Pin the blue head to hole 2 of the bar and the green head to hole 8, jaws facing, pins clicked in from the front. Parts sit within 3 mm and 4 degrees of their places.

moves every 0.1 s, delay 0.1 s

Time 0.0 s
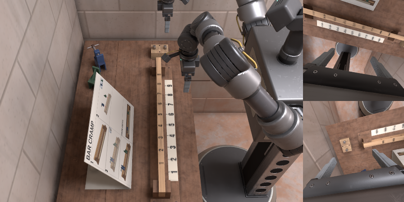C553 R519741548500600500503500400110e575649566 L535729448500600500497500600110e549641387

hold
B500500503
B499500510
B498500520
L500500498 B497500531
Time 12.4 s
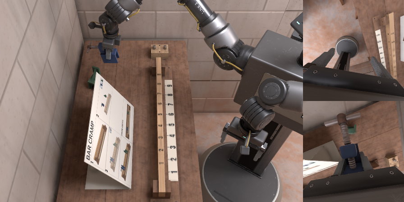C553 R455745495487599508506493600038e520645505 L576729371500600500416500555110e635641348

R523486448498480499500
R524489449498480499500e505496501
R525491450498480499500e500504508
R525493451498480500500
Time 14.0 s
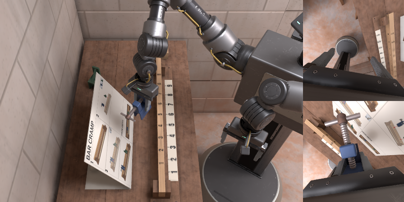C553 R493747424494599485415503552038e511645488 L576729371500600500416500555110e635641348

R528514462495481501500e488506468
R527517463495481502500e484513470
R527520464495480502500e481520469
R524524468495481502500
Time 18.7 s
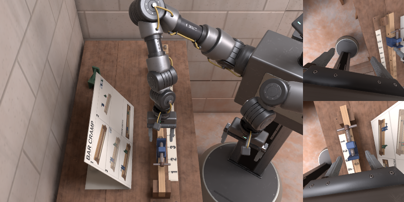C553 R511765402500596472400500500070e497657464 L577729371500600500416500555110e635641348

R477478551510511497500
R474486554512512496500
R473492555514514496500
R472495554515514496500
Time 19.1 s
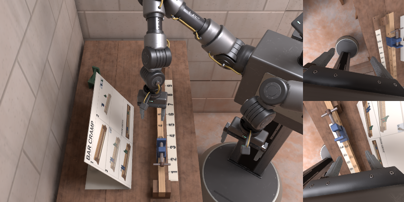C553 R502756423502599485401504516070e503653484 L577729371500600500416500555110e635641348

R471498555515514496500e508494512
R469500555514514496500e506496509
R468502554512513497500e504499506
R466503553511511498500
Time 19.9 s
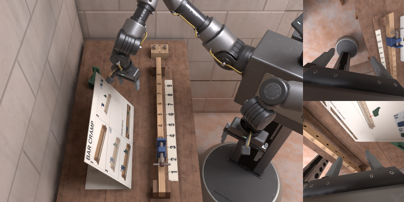C553 R476757465510599511411504546070e507653494 L577729371500600500416500555110e635641348

R459507545499498503500
R458508544497496504500
R457509542496495504500
R455509540495495504500
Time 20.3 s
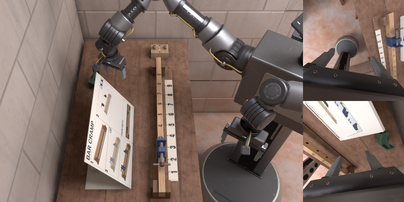C553 R459760482507599508410503544070e505657499 L577729371500600500416500555110e635641348

R454511539495495504500
R453514537495495504500
R454518533496496503500
R458521528498498503500
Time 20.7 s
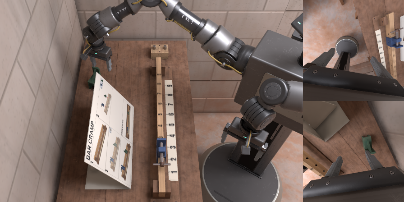C553 R441764497503600500407502537070e501666500 L577729371500600500416500555110e635641348

R467524521
R477525514
R488520508
R495513504501501501500
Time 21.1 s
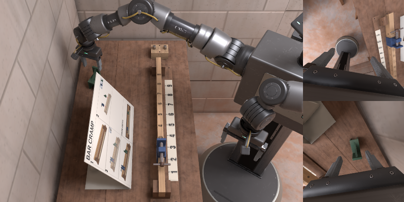C553 R429774504501600499407502537070e493680495 L576729371500600500416500555110e635641348

R499506501
hold
hold
hold
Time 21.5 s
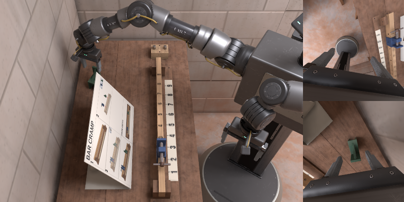C553 R428776505500600500407501537070e491684495 L577729371500600500416500555110e635641348

hold
R500500501
R499500500
hold
R500500500
hold
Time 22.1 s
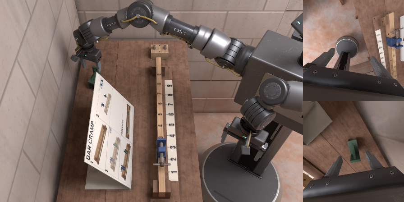C553 R428776505500600500407501537070e491684494 L577729371500600500416500555110e635641348

hold
R501505500
R500511500
R500522500
R500530500501500501500
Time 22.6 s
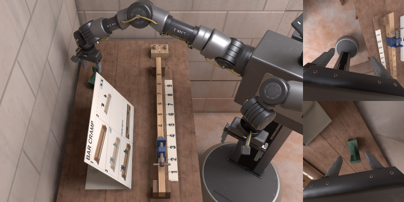C553 R428779505501600500407501537070e491685494 L577729371500600500416500555110e635641348

R500534500
R500533500
R500527500
R501521500
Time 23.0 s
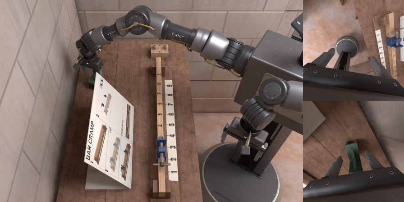C553 R428792505500600501407500537070e489693494 L577729371500600500416500555110e635641348

R500514500
R500510500
hold
hold
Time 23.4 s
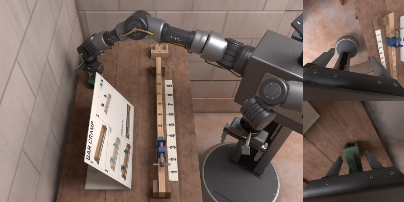C553 R428799505500600501407500537070e488698493 L577729371500600500416500555110e635641348

hold
R501500500500500500460
R500500500500500500460
R500501500500500500460
R500500500500500500460
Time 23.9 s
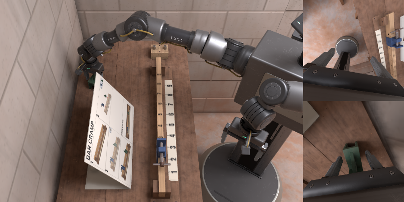C553 R428799505500600501407500537065e488699493 L577729371500600500416500555110e635641348

R500500500500500500460
R500499500500500500462
hold
hold
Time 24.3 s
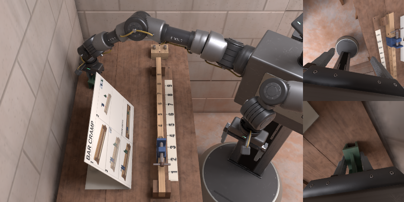C553 R428799505500600500407500537038e488699493 L577729371500600500416500555110e635641348

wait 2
R500496500e500497501 L501497500e500497500
R500491500e500492501 L501491500e500491500
R500484500e500485500 L501485500e500485500
R501476499e500479500 L502480499e500480500
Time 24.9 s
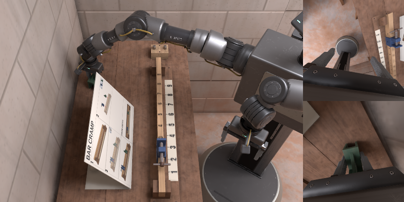C553 R428798505500600500407500537038e488698493 L576727371500600500416500555110e635640348

R502468499e501473501 L502475499e501477501
R501466499e501471501 L502472499e501475501
R501470500e500473500 L502474500e501476501
R501475500e500476499 L501477500e500477500
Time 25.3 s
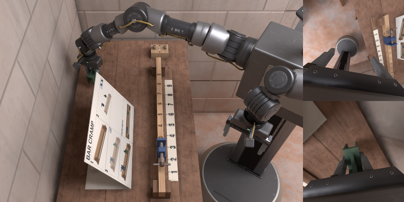C553 R428787505500600500407500537038e488688494 L577716371500600500416500555110e635630348

R501476500e500476500 L501478500e500478500
R501475499e500476500 L501477499e500478500
R501475499e500478500 L502479499e500479500
R501475499e500478500 L502479499e500479500
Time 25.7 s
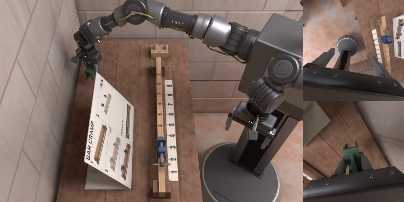C553 R428778505500600500407500537038e488679494 L576707371500600500416500555110e635621348

R501476500e500478500 L502480500e499479499
R501475500e500476500 L502477500e500478500
R501475500e500476500 L501477500e500478500
R501476500e500477500 L501478499e500478500
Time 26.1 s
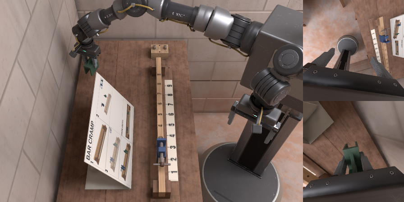C553 R428769505500600500407500537038e488670494 L576698371500600500416500555110e635612348

R501475500e500477500 L502478499e500478500
R501475500e500477500 L502479499e500479500
R501475499e500478500 L502479500e500479500
R501477499e500479499 L502480500e499479499
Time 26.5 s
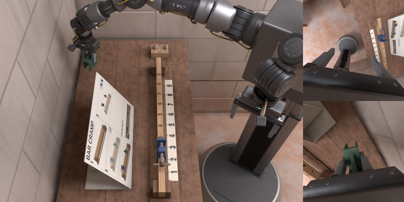C553 R428760505500600500407500537038e488661494 L576690371500600500416500555110e636603348

R501481499e499480499 L502483500e498480498
R501487500e499486499 L502490499e498487498
L501495499e499494499
R501496500
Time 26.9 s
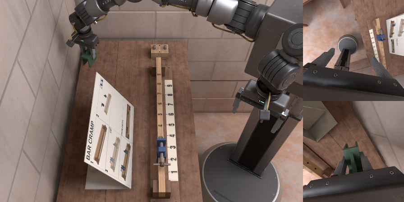C553 R428754505500600500407500537038e488654493 L577684371500600500416500555110e635596348

L501499500
hold
hold
R502497499
R505501498500501500500
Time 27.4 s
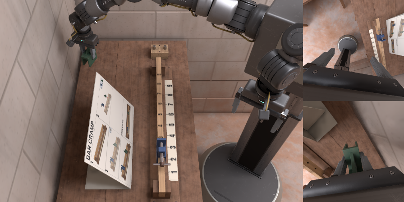C553 R428754505500600500407500537038e488654493 L576684371500600500416500555110e635596348

R509505496500503500500
R514510495501508500500
R518512494501513500500
R522514493500517501500
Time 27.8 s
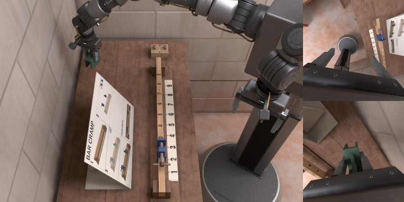C553 R431758504500600501410499544038e489654495 L576684371500600500416500555110e635596348

R524514493500519501500
R529515492501520501500
R533516491501519501500
R537516488501519501500
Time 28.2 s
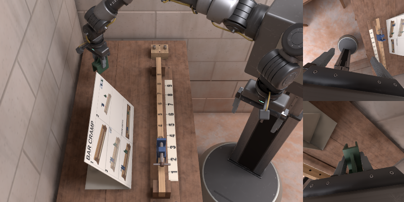C553 R442766501499600502426498567038e492654502 L576684371500600500416500555110e635596348

R538514488501519502500
R539510490501520502500
R537507492500520502500
R533503493500520501500
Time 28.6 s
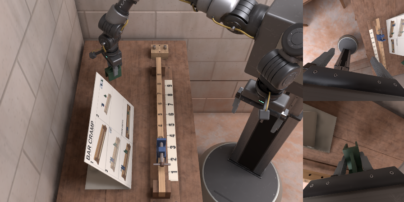C553 R457772497496600504447495584038e494652507 L576684371500600500416500555110e635596348

R530502494500519501500
R525501495500519501500
R523500495499520501500
R522499495499520500500
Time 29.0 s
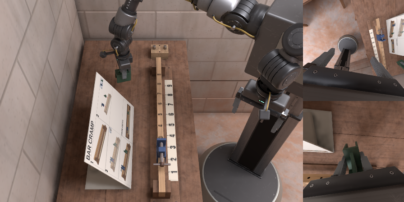C553 R468774495496600505472494596038e495649508 L576684371500600500416500555110e635596348

R521498496499519500500
R519497496499519500500
R519497497499519500500
R518497496499520500500
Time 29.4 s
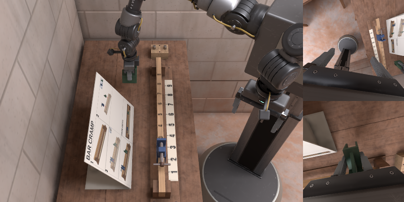C553 R476775493496600504500496600038e496648509 L576684371500600500416500555110e635596348

R517497496499520500500
R516496496499519500500
R517496498499519500500
R516495497499519500500
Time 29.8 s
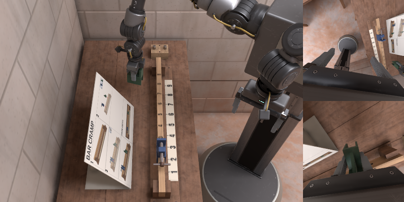C553 R482774492497600504527497596038e496647509 L576684371500600500416500555110e635596348

R516495498499520500500
R515495497499520499500
R516496497499519499500
R515496497499519500500
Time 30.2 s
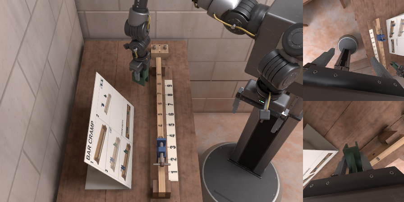C553 R488774491498600503553498585038e497645509 L577684371500600500416500555110e635596348

R516495497499520500500
R515494498499520500500
R515494498499519499500
R515494498499519499500
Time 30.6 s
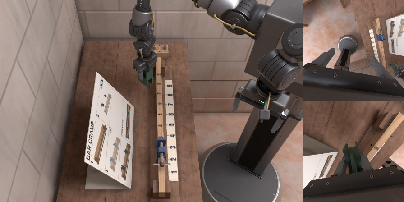C553 R494773490499600502575500567038e497644510 L576684371500600500416500555110e635596348

R516494498499519500500
R516494497499520500500
R517494497499520500500
R517493497499519499500
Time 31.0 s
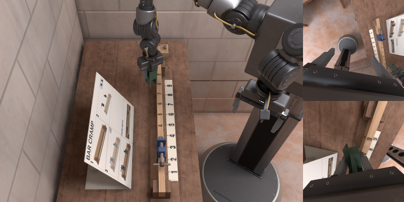C553 R500771489500600501590500543038e498642510 L576684371500600500416500555110e635596348

R518493498499519499500
R517494498500519500500
R517495498500517500500
R515497498500514500500
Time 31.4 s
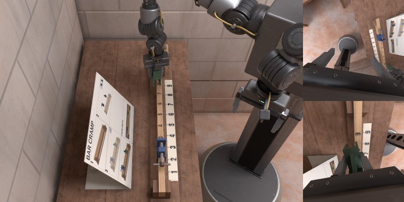C553 R507770488500600500598500518038e498641510 L577684371500600500416500555110e635596348

R511498499500511500500
R508500499499508499500
R504501500499505500500
hold
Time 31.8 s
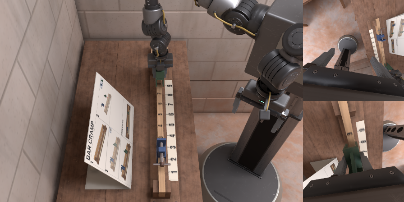C553 R511770488501600500600499503038e498642511 L577684371500600500416500555110e635596348

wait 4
R501497499
hold
hold
hold
R501502500501500500500
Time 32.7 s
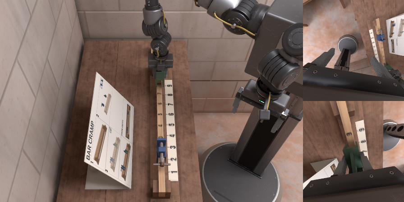C553 R511770488500600500600500502038e498643511 L576684371500600500416500555110e635596348

R500507500
R500510500
R499511501
R501514500
